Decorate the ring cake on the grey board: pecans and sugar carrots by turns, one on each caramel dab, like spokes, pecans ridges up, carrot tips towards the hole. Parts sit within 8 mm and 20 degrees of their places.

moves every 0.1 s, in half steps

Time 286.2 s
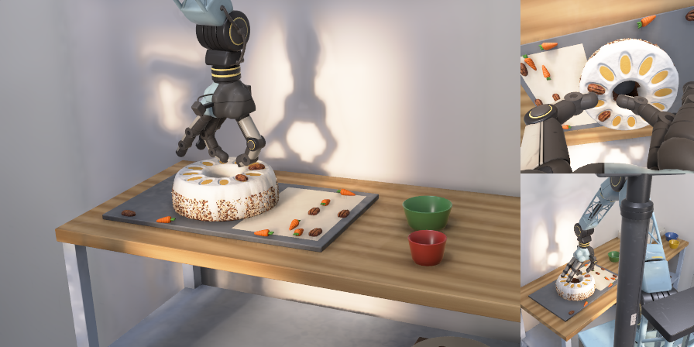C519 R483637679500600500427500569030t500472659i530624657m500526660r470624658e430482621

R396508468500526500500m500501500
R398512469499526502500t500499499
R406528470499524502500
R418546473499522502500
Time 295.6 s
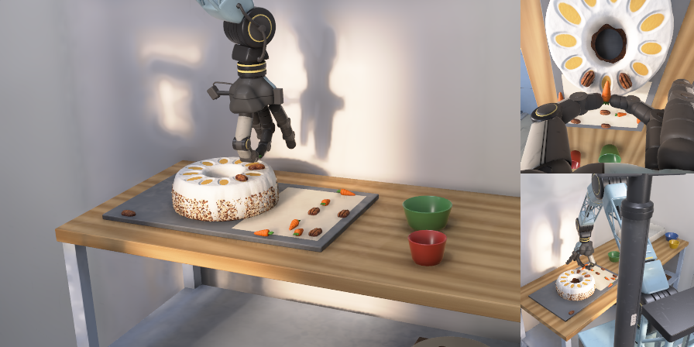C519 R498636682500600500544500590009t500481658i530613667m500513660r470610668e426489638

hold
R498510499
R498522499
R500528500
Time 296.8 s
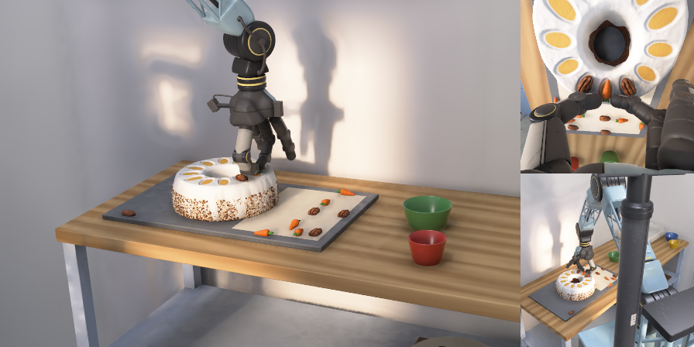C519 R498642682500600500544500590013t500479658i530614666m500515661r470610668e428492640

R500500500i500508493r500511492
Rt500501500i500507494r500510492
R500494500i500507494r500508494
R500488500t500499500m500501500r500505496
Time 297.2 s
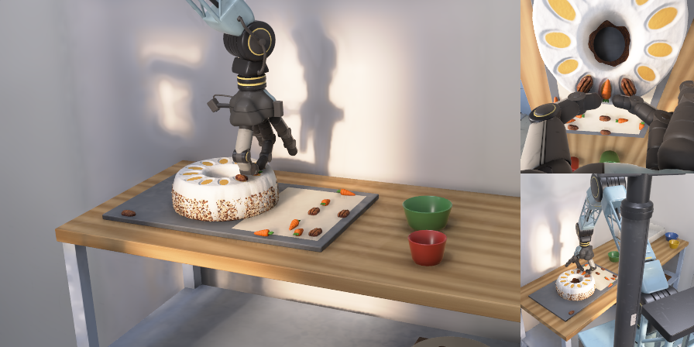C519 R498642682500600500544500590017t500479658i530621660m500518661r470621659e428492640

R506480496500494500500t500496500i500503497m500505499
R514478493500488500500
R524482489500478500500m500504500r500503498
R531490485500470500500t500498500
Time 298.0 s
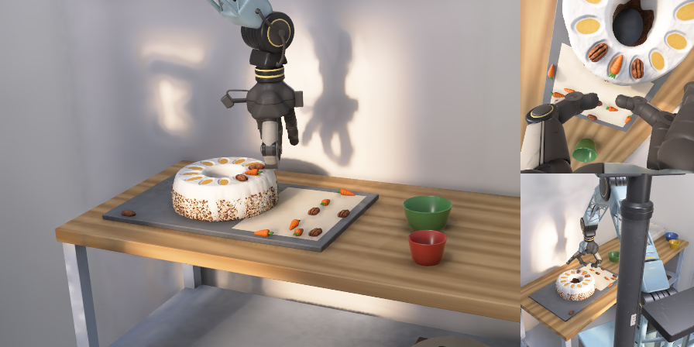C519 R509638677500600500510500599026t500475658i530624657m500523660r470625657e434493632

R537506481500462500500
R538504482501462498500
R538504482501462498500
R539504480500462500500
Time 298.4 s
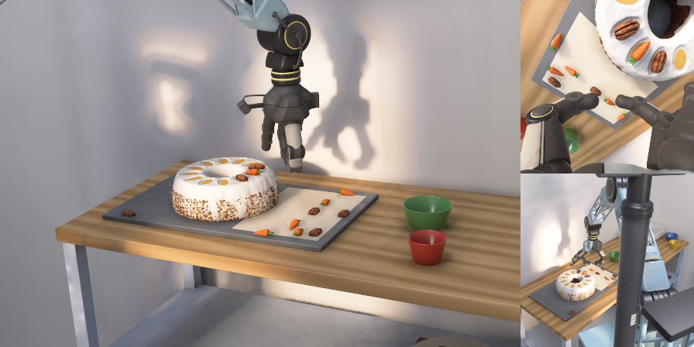C519 R517639674500600500482500598026t500475658i530624657m500523660r470625657e440498626

R538504482502462501500
R539506480500462500500
R538506482500462500500
R538504484500462500500
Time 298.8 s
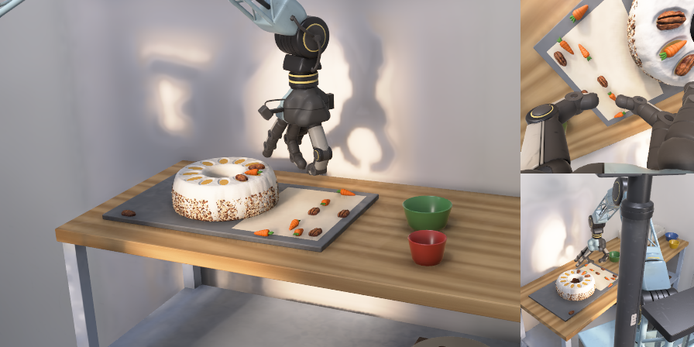C519 R525640670500600500455500589026t500475658i530624657m500523660r470625657e446503621

R537504479501464498500
R538504482501464498500
R539506480500462500500
R538510484500462500500
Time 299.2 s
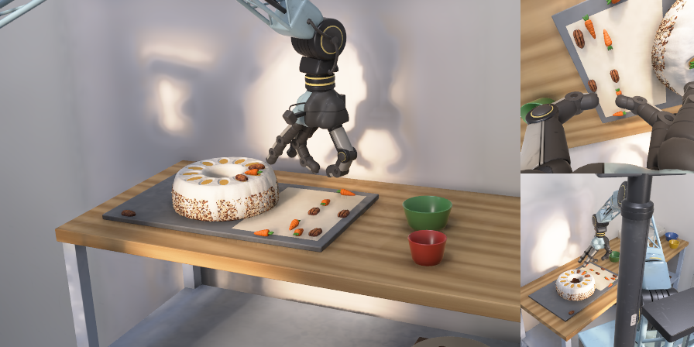C519 R533641666500600500432500573026t500475658i530624657m500523660r470625657e451509615

R539518480501464498500
R533528484501466498500
R529544484500472500500
R521554492500478500500
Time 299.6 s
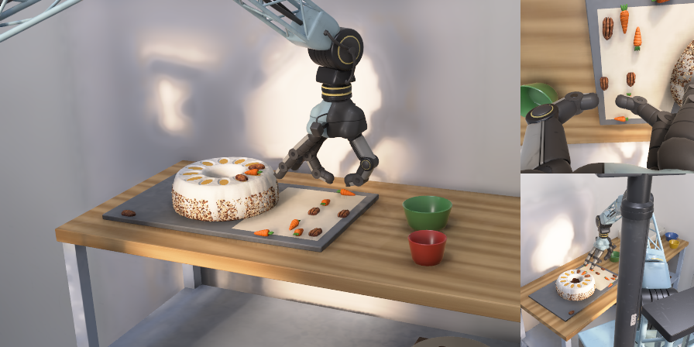C519 R540647662500600500416500555026t500475658i530624657m500523660r470625657e456517612

R511548494501488498500
R505532498501496498500
R501516498
hold
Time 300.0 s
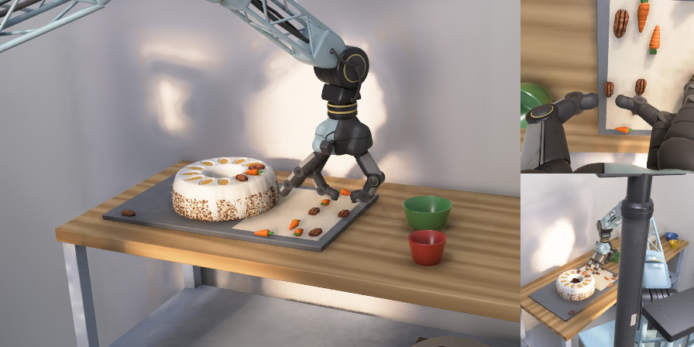C519 R542655662500600500413500550026t500475658i530624657m500523660r470625657e459523612

R498500499500500500500
hold
R500502500
R497516501
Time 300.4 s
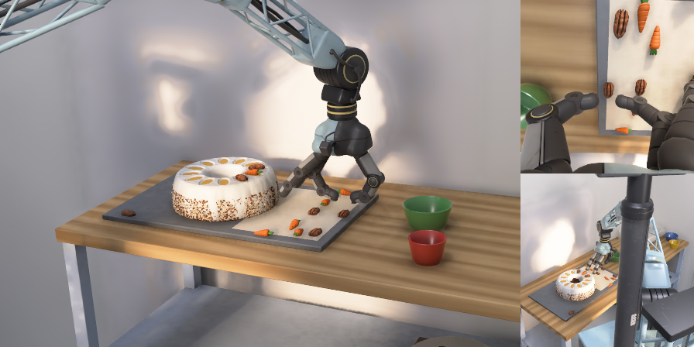C519 R542655662500600500413500550026t500475658i530624657m500523660r470625657e459523612

R495530502500498500500
R495534502
R497530501t500502500m500498500
R500520500t500505500m500495500
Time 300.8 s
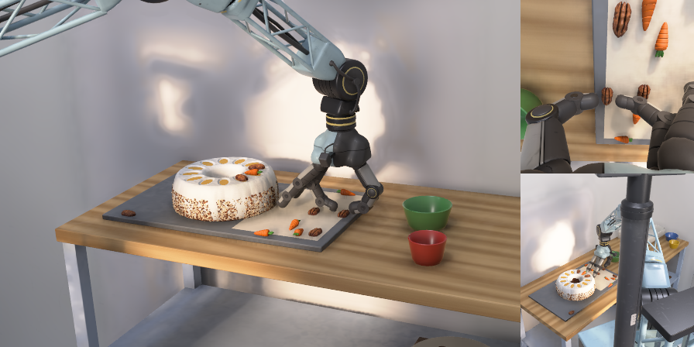C519 R541660662500600500413500549026t500475658i530624657m500523660r470625657e460527612

R500516500m500495500
Rt500504500m500495500
Rt500503500m500495500
Rt500503500m500495500
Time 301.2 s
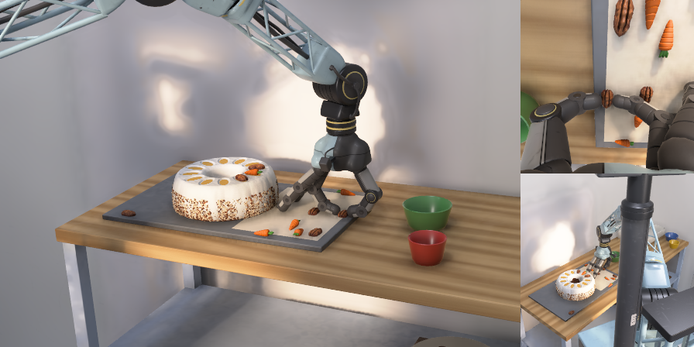C519 R541663662500600500413500549015t500479658i530624657m500518660r470625657e460528613

Rt500503500m500495500
Rt500499500m500499500
Rt500500499i500497503m500498498r500496503
Ri500495504r500493506
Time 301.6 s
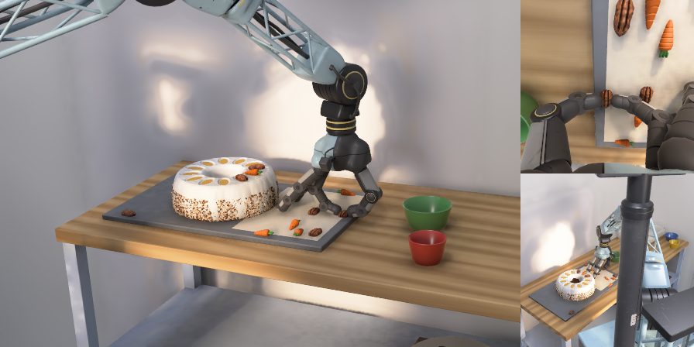C519 R541663662500600500413500549013t500479658i530624657m500516660r470624658e460528613

Rt500502499i500494505m500497499r500493506
Rt500502500i500493506r500493505
R498496499i500494505r500492506
R500486500i500493505
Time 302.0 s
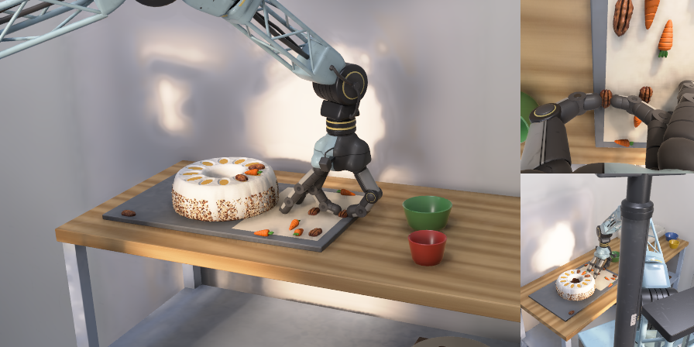C519 R541662662500600500413500549013t500479658i530618662m500515660r470617663e460528612

R501462498
R498436499i500495503r500496503
R490412502500504500500
R479404508500508500500
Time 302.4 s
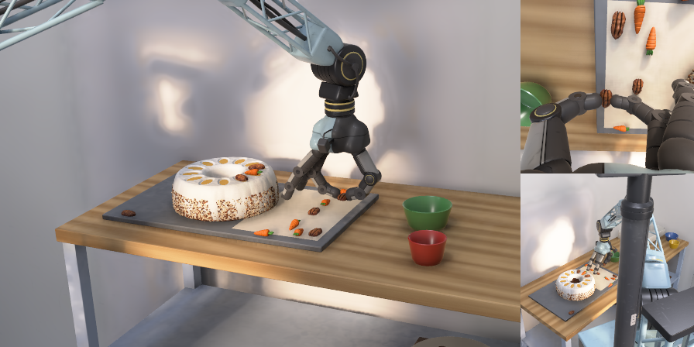C519 R540651662500600500413500550013t500479658i530611667m500515660r470611667e457519611

R454416519500518500500
R431438529499526502500e453420523
R411464535499534502500
R400482539499538502500
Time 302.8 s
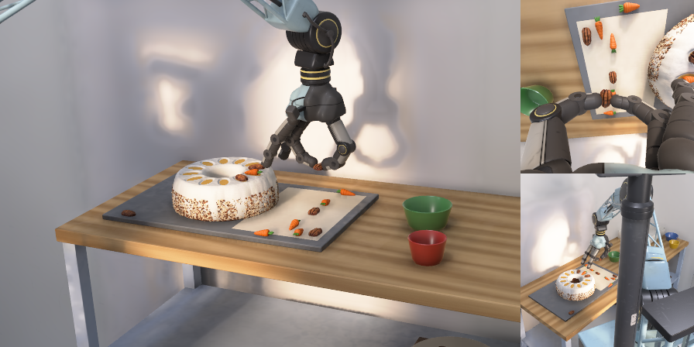C519 R530638666500600500421500561013t500479658i530611667m500515660r470611668e448502615

R394494539499540502500
R393496541499538502500
R393498541499538502500
R393498541499540502500
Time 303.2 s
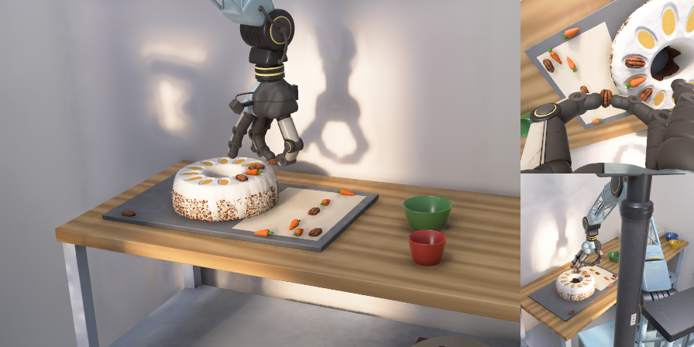C519 R505636675501600500445500583013t500479658i530611667m500515660r470611668e436490623

R393498541499540502500
R393498541499540502500
R395498541499540502500
R396498540500538500500
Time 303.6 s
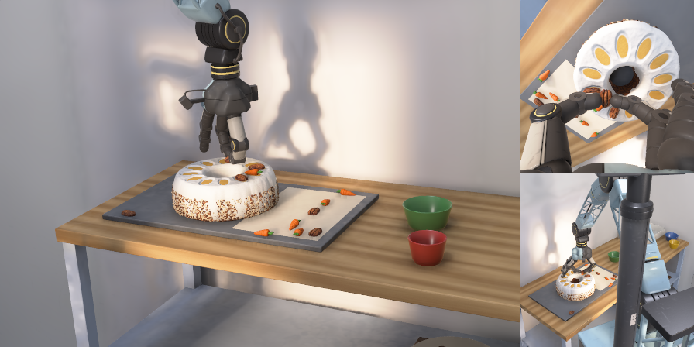C519 R482636684500600500472500596012t500480658i530611667m500515660r470611668e424482632

R401500538499536502500
R411500533499532502500
R435500524499524502500
R459498515500516500500
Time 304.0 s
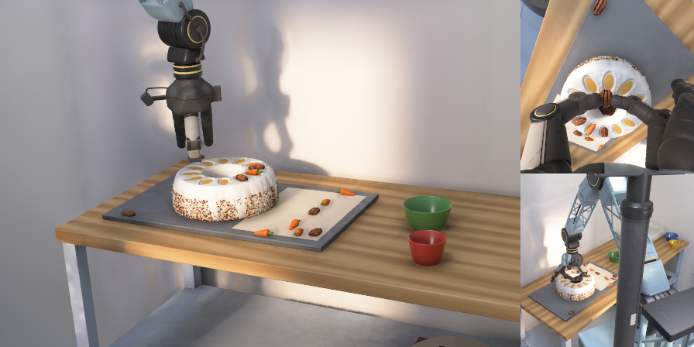C519 R464636691500600500495500600012t500480658i530611667m500515660r470611668e413477639

R482500507
R495500502
hold
hold
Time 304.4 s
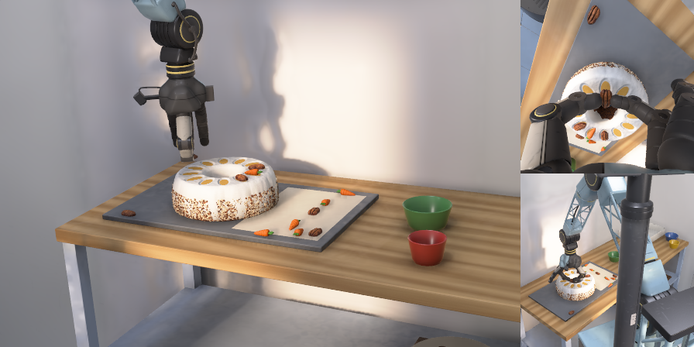C519 R462636692501600500498500600012t500480658i530611667m500515660r470611668e411476640

R500514500
R500530500
R501536498
R501530498m500498500
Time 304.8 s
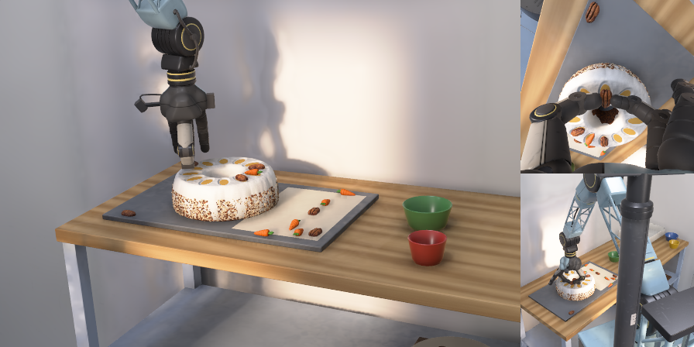C519 R462641692500600500498500600012t500480658i530611667m500515660r470611668e413479642

R500518500500502500500t500501500m500499500
R500512500t500499500m500501500
hold
Rt500498500m500502500
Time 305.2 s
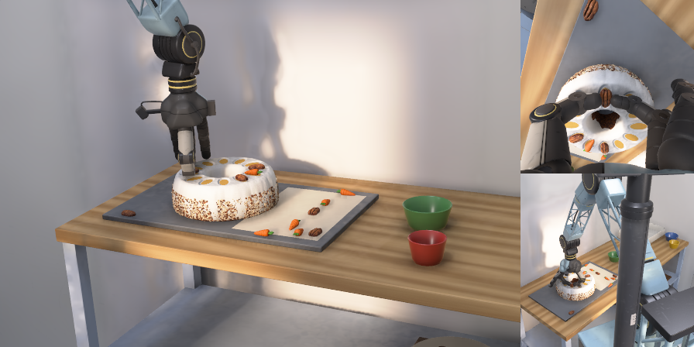C519 R462644692500600500499500600014t500479658i530611667m500516660r470611668e414481643

Rt500498500i500501499m500502500r500501499
Ri500507495m500504500r500507495
Ri500509493r500510492
Ri500509494r500510492
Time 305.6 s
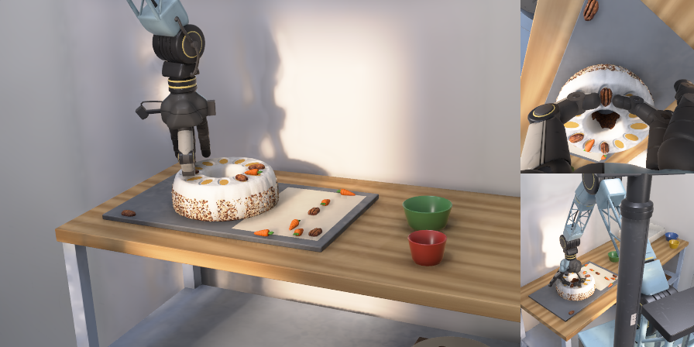C519 R462643692500600500499500600018t500477658i530616663m500519660r470616664e414481643

Ri500506495r500508494
R498494499i500505496r500505496
R496488498t500499500m500501500
R488482497500504500500t500497500m500503500
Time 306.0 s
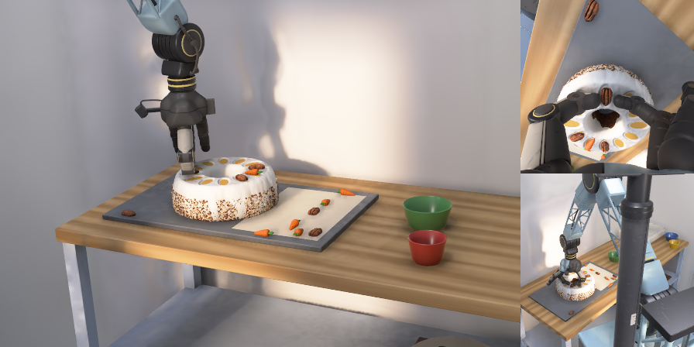C519 R462642691500600500499500600020t500477658i530623658m500520660r470624658e413480643

R476480494500512500500m500503500
R456482490500520500500
R437488484500528500500
R426498481500534500500
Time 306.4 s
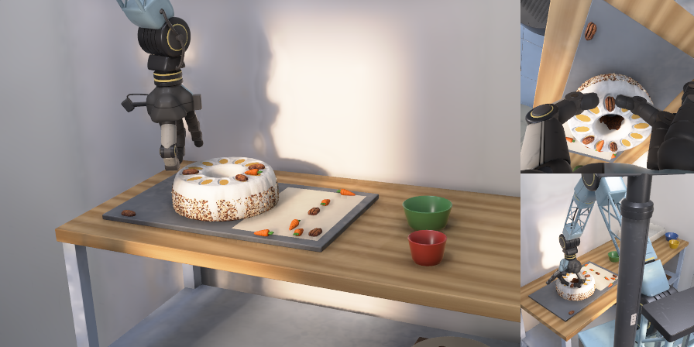C519 R453639689500600500513500599025t500475658i530624657m500523660r470624657e407475643

R422504479500536500500
R417508479499536502500
R420510478499536502500
R429520482499532502500
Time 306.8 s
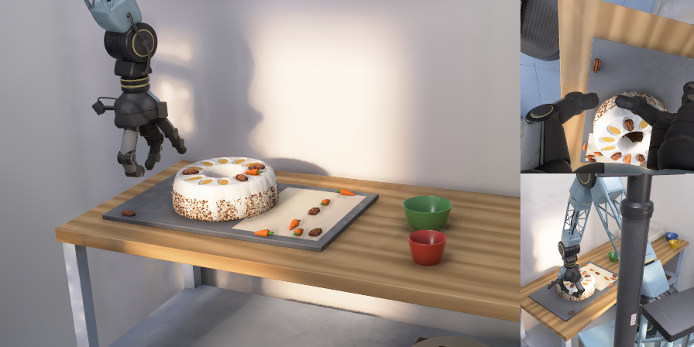C519 R436640685500600501539499592025t500474658i530624657m500523660r470624657e397470645

R441532485498526499500
R460550491498518499500
R476558494500510500500
R491552496
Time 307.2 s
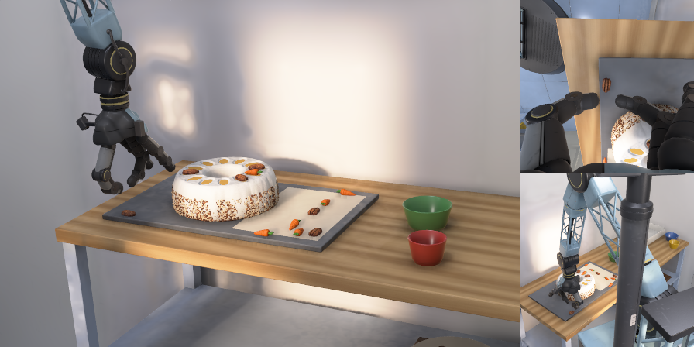C519 R427650683501600500552500586025t500474658i530624657m500523660r470624657e395474651

R499534497
R500516500
R500506500
hold
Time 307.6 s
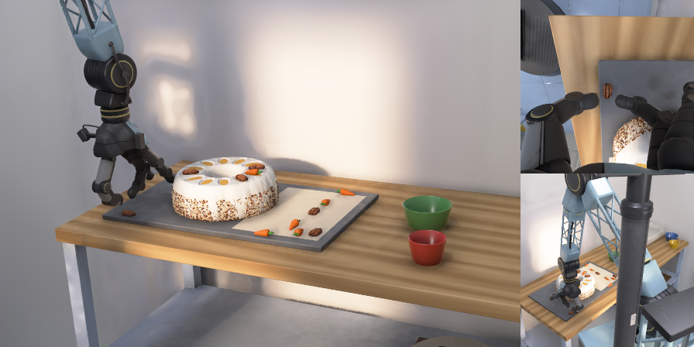C519 R427655683500600500552500586025t500474658i530624657m500523660r470624657e398477654

hold
R502514501500504500500
R502530501500508500500
R502536501
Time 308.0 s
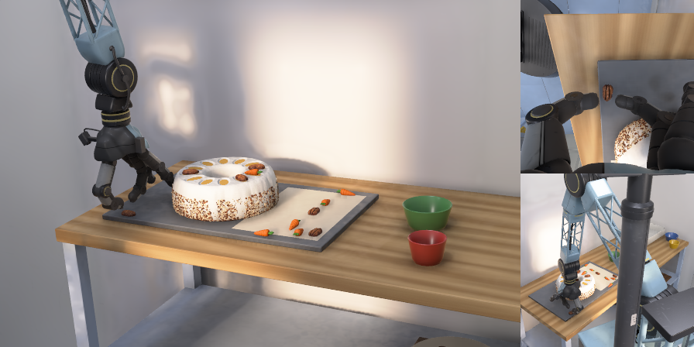C519 R427658683500600500554500584025t500474658i530624657m500523660r470624657e399480655

R502530501t500503500m500498500
R502522501t500507500m500495500
R502514501t500506500m500495500
R500508500m500495500
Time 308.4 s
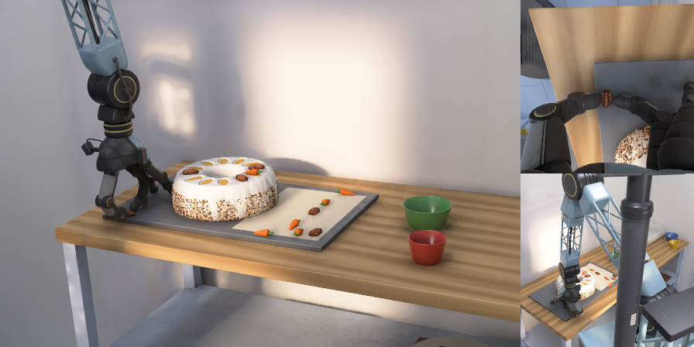C519 R428663683500600500555500584018t500479658i530624657m500520660r470624657e402484658

Rt500503500m500495500
Rm500495500
Rt500503500m500495500
Rt500500499i500499501m500498499r500499501
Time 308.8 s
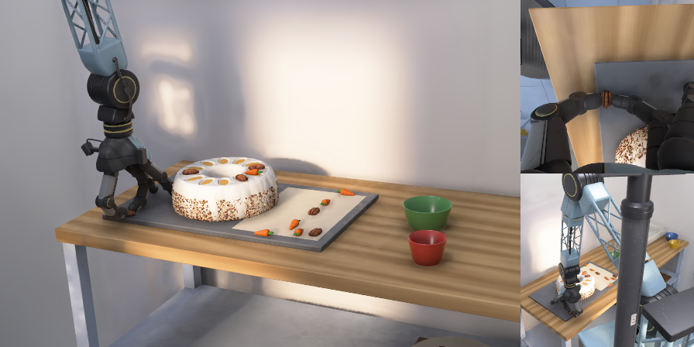C519 R428662683500600500555500584013t500480658i530624657m500516660r470624657e402484658

Ri500495504r500494505
Rt500502499i500494505m500497498r500493506
Ri500493506m500497499r500492506
Ri500494505r500492506
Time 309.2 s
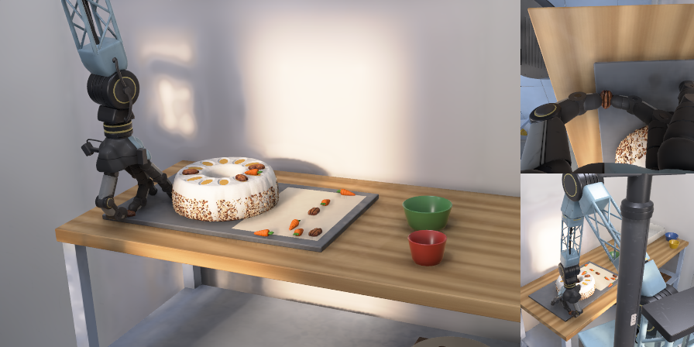C519 R428663683501600500555499584013t500480658i530619661m500516659r470619662e402484658

R499498497i500493505
R499490497i500493505r500493505
R499470497i500493505
R500446500
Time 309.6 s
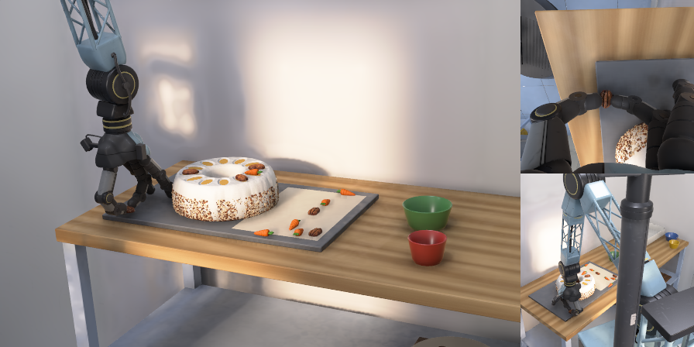C519 R428658683501600500555499584013t500480658i530612667m500516660r470612667e401482656

R504422502e455446467
R506412502499502502500
R521416511499508502500
R539432521497512501500
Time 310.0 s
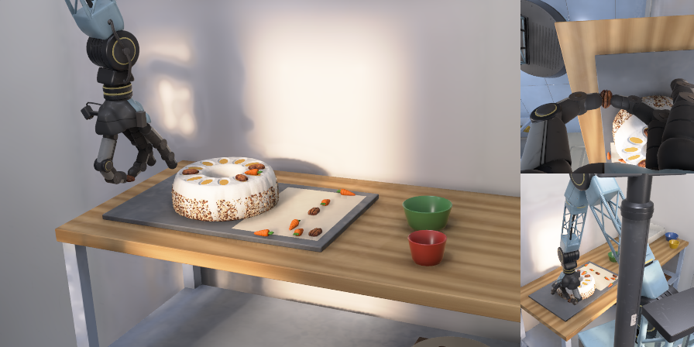C519 R430641684500600501558499582012t500480658i530611668m500516660r470612667e392470648

R561456535498518499500
R577476544500522500500r500499501
R589490547500526500500
R594496550500528500500
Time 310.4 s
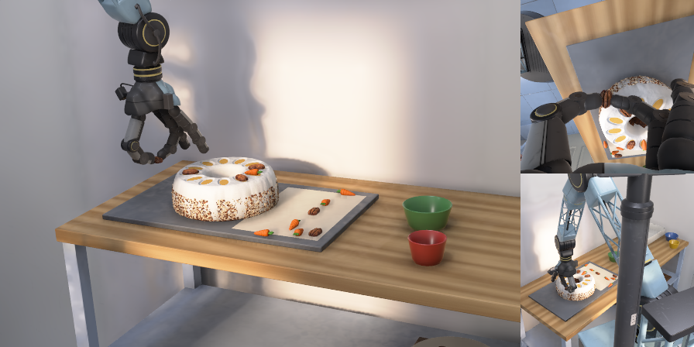C519 R447636693500600500571500571012t500480658i530611668m500516660r470611667e394472650

R591500551500528500500
R591498551500528500500
R585498546501526498500
R572498540501522498500
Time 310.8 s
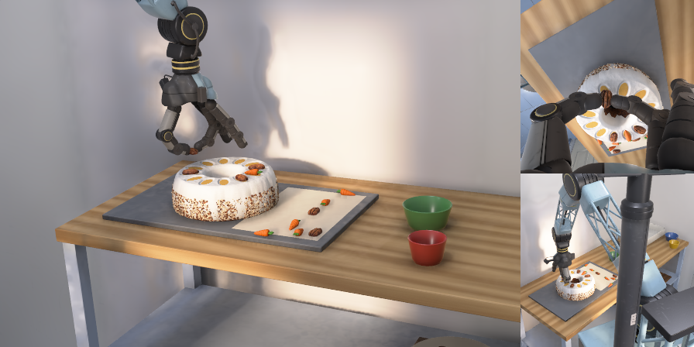C519 R465636704500600499583501556012t500480658i530611668m500516660r470611668e400482657

R549500528501514498500
R532500516501508498500
R517498507503504499500
hold
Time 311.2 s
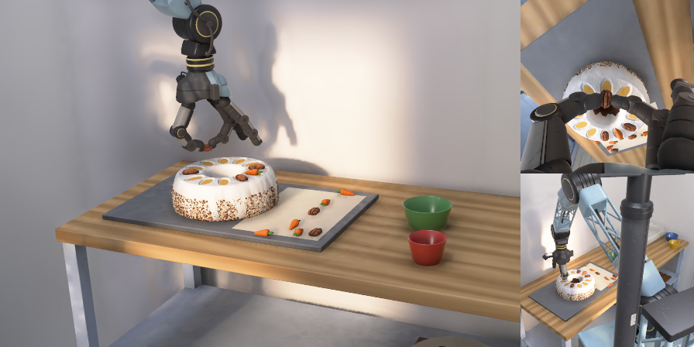C519 R471636707500600500586500551012t500480658i530611668m500516660r470611668e403486659

hold
hold
R499516502
R499530502
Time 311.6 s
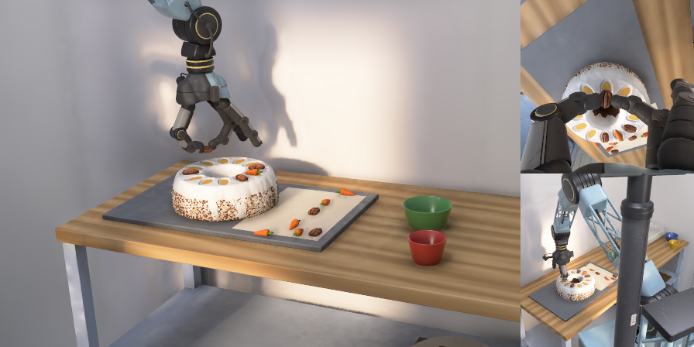C519 R471638707500600500586500551012t500480658i530611668m500516660r470611668e404487660

R500536500
R500528500m500498500
R498518499t500501500m500499500
R499512502t500499500m500501500
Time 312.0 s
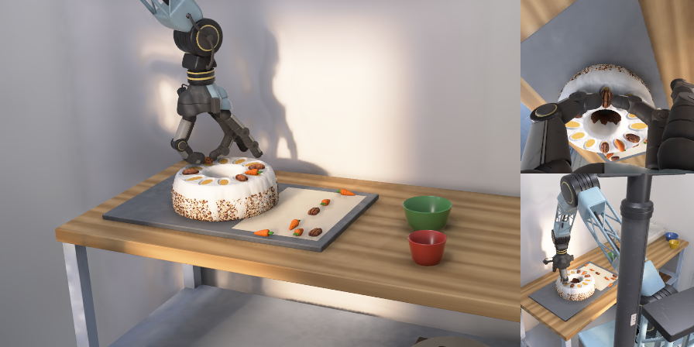C519 R471643707500600500586500551013t500480658i530611668m500516660r470611668e406490661

hold
Rt500498500m500501500
Rt500498500m500502500
Rt500497500i500504497m500503500r500504497
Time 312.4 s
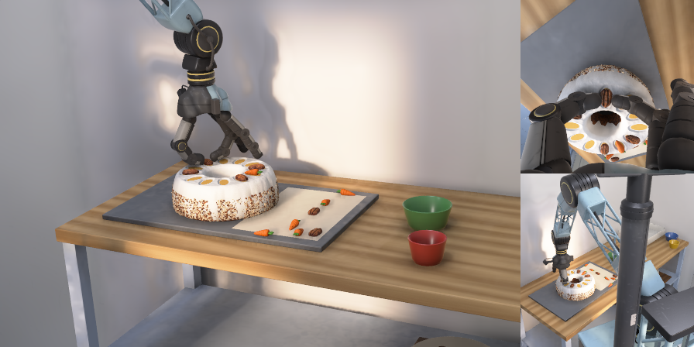C519 R471644707500600500586500551016t500478658i530611668m500517660r470611668e406491662

Rt500498500m500503500
hold
hold
R501494498i500505497r500504497
R503486497500502500500i500507495m500501500r500507495
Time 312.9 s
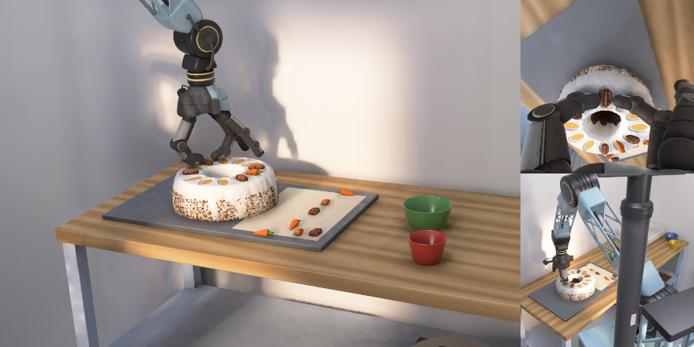C519 R471643707500600500586500551020t500477658i530616664m500520660r470615664e406490662

R516478487500506500500t500496500i500507494m500505500r500508494
R532476477500514500500i500504496r500506495
R557482459500524500500i500505496e515502491
R574492445500532500500i500505496
